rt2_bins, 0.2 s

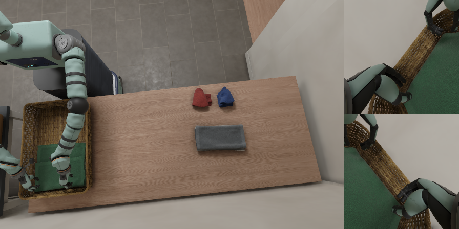R 744 -92 78, 15 3 -99, 97 17 16, 20, tips 12 24 104, 17 56 105, 3 55 105. L 744 95 79, 16 -3 -99, -97 19 -16, 24, tips 12 -21 104, 18 -57 105, 4 -57 105. Base. Camera 643 700 1186, -20 0 -98, 9 100 -1

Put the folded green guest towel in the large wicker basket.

0 124 128 143 127 130 128 173 128 128 128 128 129 127 128 128 128 124 128 142 128 131 130 170 128 128 128 128 128 128 128 128 128 128 128 128
